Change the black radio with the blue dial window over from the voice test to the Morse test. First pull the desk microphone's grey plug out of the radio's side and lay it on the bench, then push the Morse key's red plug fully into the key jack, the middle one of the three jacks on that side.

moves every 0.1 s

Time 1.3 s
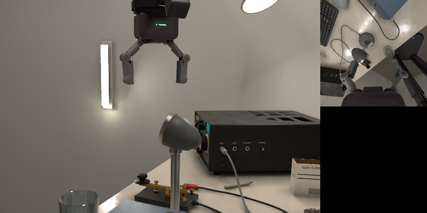C508 R503509370500600500406500467070e479460376

R500500500500500500472
R501500503500497500500
R503500508501493499500
R507500516502486497500
R511500524503479496500
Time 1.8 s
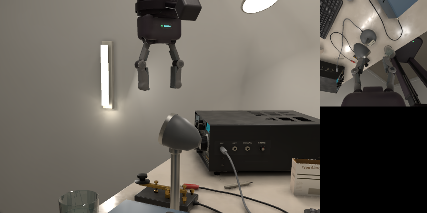C508 R505509375503600502412504452042e479460378

R515499534503471494500
R519499543503463492500
R521498548502458490500
R522497550502456489500
R522497551501456488500
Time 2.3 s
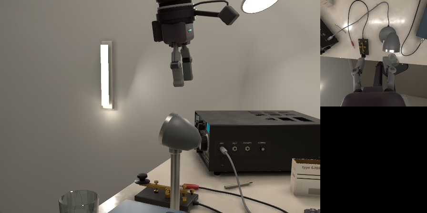C508 R517508400515598512470516406042e484460394

R523496551500456486500
R523495552498456485500
R522495552497456484500
R522494551496457483500
R522493551495458481500
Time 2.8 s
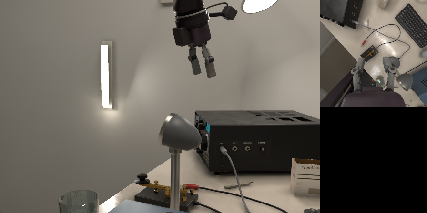C508 R530505428528593524553506415042e490460414

R523493551494458480500
R523492551493459480500
R522492551492461479500
R521492549491462478500
R519492543491467480500
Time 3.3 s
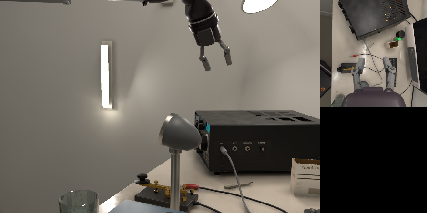C508 R542501456540584535591467475042e497460433

R516493536492473483500
R512494526494480487500
R508495516496488491500
R504497508498494495500
hold
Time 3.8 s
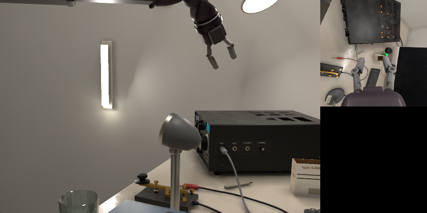C508 R547499466545580539586450503042e500460443

R500499500500499500500
hold
hold
R500501500
R500505500e500504501
R500510500e500510501
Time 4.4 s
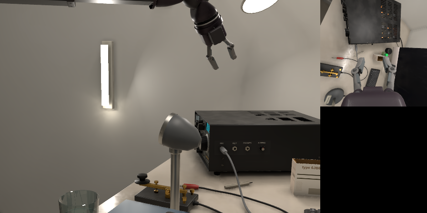C508 R547500466545580540586450504042e500461443

R500515500e500515501
R500520500e500519501
R500524500e501521501
R500528500e502522502
R500527500e502522502
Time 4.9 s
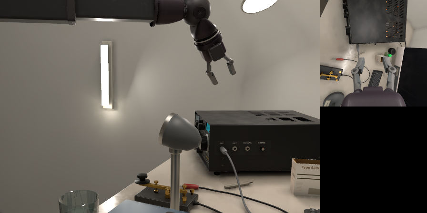C508 R547511466544581539587451504042e501471443

R500527499e501522501
R500527499e501522501
R500526500e501522501
R500526500e500522501
R500526499e500522500
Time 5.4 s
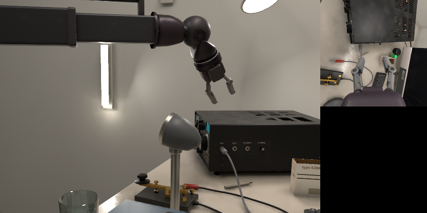C508 R547524467544581539587451504042e501484443

R500527499e501522501
R500527500e501522501
R500526500e500522501
R500527500e500522501
R500525500e500522500
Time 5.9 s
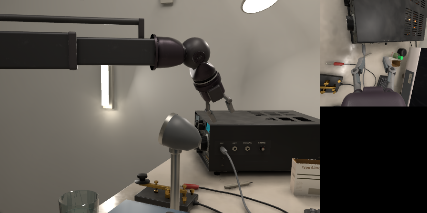C508 R547536466544581538587451504042e501496443

R500526500e500522501
R500526499e500522500
R500526499e501522501
R500526500e501522501
R500524500e500522501
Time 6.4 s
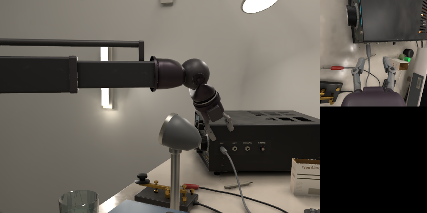C508 R547549466544581539587451504042e501509443

R500520500e498522499
R500514500e499516499
R500507500e500508500
hold
hold
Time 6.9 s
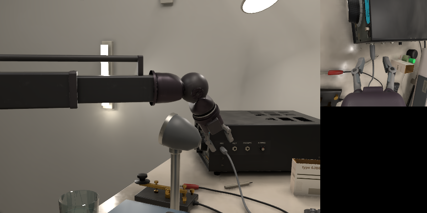C508 R547555466545580540586450503042e500516443

R501501501499500502500
R501504502498501504500
R503507505497501507500
R504508507497501510500
R505509507496501511500
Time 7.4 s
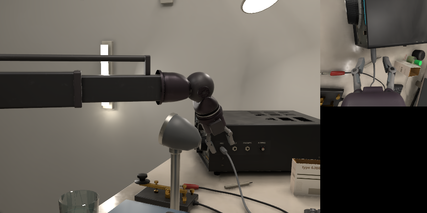C508 R548558469537586536591459504042e506516446

R504508506496501511500
R503506505497501509500
R502503504498500506500
hold
R500500500
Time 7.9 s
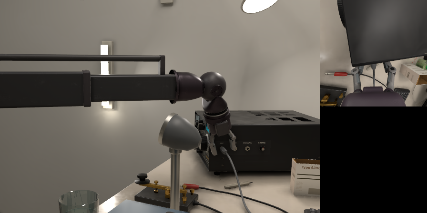C508 R550560471525591532596472505042e513516450

hold
hold
R500500500500500500460
R500500500500500500460
R500500500500500500460
hold
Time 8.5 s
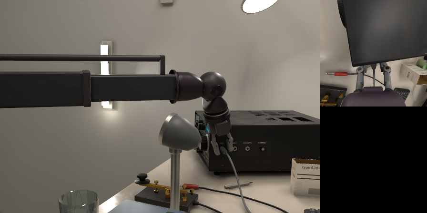C508 R550560471525592532596472505026e513516450

hold
hold
hold
hold
R500500498
R500500496
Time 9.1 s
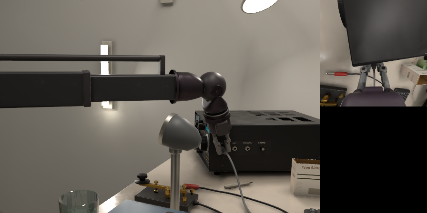C508 R550560471525591532596472505012e513516450

R501500492
R501500487
R501500482
R501500479
R501500475500499501500
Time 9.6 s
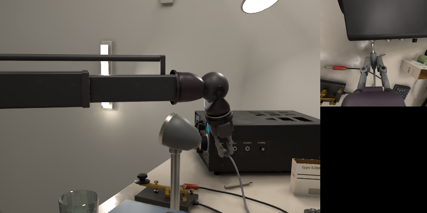C508 R550560464525592532596472505012e513516445

R499501475500496502500
R497502474500492505500
R495502472500487508500
R493503471499482510500
R491502472498480511500
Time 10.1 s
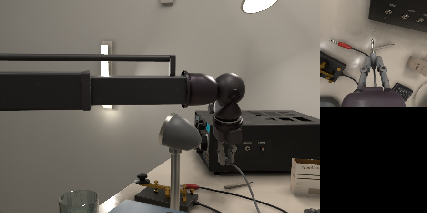C508 R547561449505594535595485528012e519516431

R491501474498480512500
R492501477498482511500
R494500483498487508500
R496500489498492505500
R498499495
